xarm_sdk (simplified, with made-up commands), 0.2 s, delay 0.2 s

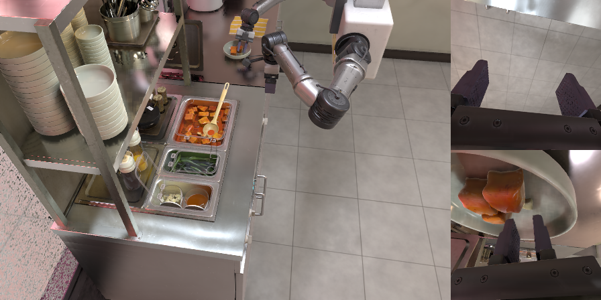R 534 -225 47, 18 44 -88, -97 -3 -22, 22. L 341 334 294, 0 0 -100, 0 -100 0, 94. Base. Camera 302 1505 1234, 13 -64 -76, -99 -17 -3
right.set_servo_cartesian([534.0, -225.0, 46.6, -165.9, 24.9, -82.0])
right.set_gripper_position(198)
left.set_servo_cartesian([341.3, 334.0, 294.1, 180.0, 0.0, 0.1])
left.set_gripper_position(850)
base.move(0.0, 0.0, 0.0)

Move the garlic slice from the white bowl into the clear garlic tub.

right.set_servo_cartesian([533.5, -223.7, 38.2, -166.0, 24.8, -82.1])
